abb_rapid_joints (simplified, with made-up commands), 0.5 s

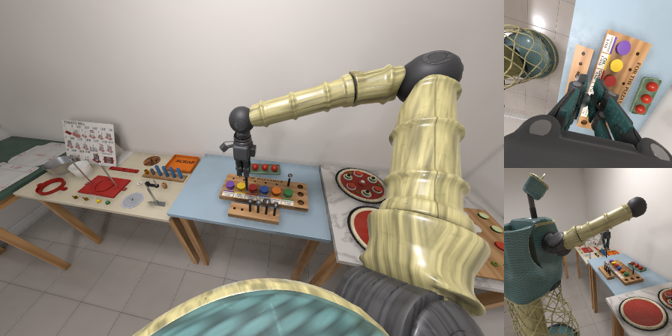R joints 128 50 51 122 -74 -71 6, 621 -216 262, 1 1 -100, 82 -57 1, 13. Torso joints 705. Base. Head -24 41. Camera 126 -34 741, 69 -31 -66, -41 -91 0
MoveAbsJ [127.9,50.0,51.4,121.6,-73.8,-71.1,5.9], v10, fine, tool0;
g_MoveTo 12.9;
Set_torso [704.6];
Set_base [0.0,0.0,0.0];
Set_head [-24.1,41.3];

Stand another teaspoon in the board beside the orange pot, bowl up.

MoveAbsJ [126.2,57.7,48.2,116.6,-77.7,-72.7,-4.7], v300, fine, tool0;
g_MoveTo 7.0;
Set_base [-0.1,0.0,0.0];
Set_head [-24.0,41.2];
